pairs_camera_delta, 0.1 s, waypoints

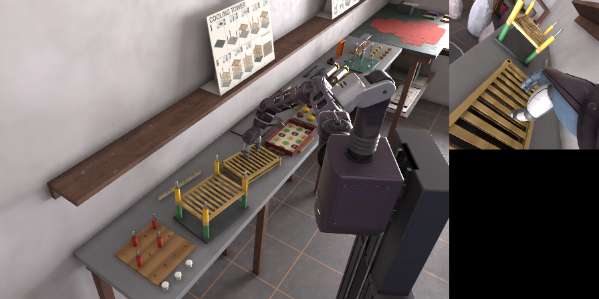R 113 13 1635, -1 79 61, -74 41 -54, 47, tips 12 9 105, 20 69 105, 6 69 105, -8 34 55, -18 33 50. Base. Camera 1090, 1 -79 -61

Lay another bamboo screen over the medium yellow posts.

position x=-1 y=+7 z=+6 rotation rx=+0.1 ry=+0.4 rz=+0.2 grip=-1 thumb thumb_x=+0 thumb_y=+0 thumb_z=+0 index index_x=+0 index_y=+0 index_z=+0 middle middle_x=+0 middle_y=+0 middle_z=+0 ring ring_x=+0 ring_y=+0 ring_z=+0 little little_x=+1 little_y=+0 little_z=-1 | base forward=+0 left=+0 turn_left=+0.0
